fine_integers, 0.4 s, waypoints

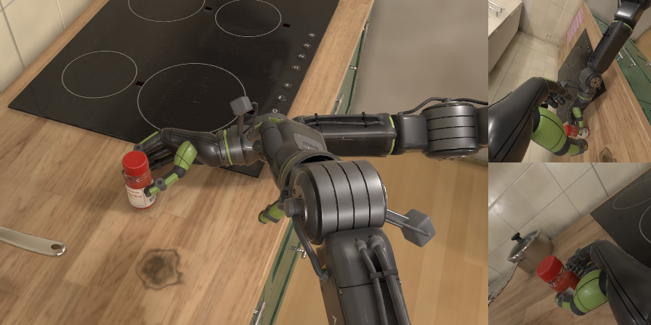R 762 19 53, 43 86 -26, 89 -45 0, 37, tips 15 18 124, 21 70 126, 4 70 126, -12 69 121, -28 88 110. L 526 83 211, 45 -11 -88, -16 97 -21, 70, tips 16 -4 125, 21 -89 126, 4 -89 125, -12 -90 122, -28 -92 108. Camera 411 507 737, 22 -63 -74, -94 -34 1
76159,1931,5275,-17780,-10973,-13607,3694,1514,1809,12450,2100,6984,12591,404,7022,12553,-1237,6898,12126,-2770,8834,10952,52601,8306,21121,-2824,26611,-2282,6998,1560,-422,12457,2121,-8907,12553,365,-8933,12523,-1247,-9010,12169,-2758,-9184,10829

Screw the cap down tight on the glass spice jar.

76162,1895,5164,-17805,-10952,-13572,7004,1548,-404,12352,2091,9364,12491,406,8996,12558,-1235,8851,12238,-2769,10181,10387,52608,8289,21122,-2816,26613,-2283,6996,1545,-436,12459,2026,-8989,12539,378,-8870,12517,-1242,-8970,12208,-2746,-9191,10853
